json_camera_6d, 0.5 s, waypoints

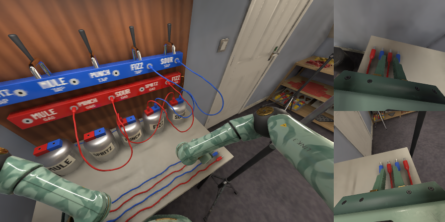R 225 204 594, 70 17 70, 49 60 -63, 21. L -361 431 363, -70 69 16, -47 -62 63, 21. Base. Camera 614, 0 -72 -69
{"right": {"position": [0.225, 0.204, 0.594], "rotation": [0.525, -0.782, -0.335, 0.490, 0.600, -0.633], "gripper": 0.021}, "left": {"position": [-0.361, 0.431, 0.363], "rotation": [-0.538, -0.370, -0.757, -0.465, -0.619, 0.633], "gripper": 0.021}, "base": [0.000, 0.000, 0.000]}

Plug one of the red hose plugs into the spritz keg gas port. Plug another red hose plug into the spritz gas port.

{"right": {"position": [0.225, 0.207, 0.597], "rotation": [0.526, -0.782, -0.333, 0.490, 0.599, -0.633], "gripper": 0.021}, "left": {"position": [-0.361, 0.430, 0.364], "rotation": [-0.540, -0.367, -0.758, -0.467, -0.618, 0.632], "gripper": 0.020}, "base": [0.000, 0.000, 0.000]}
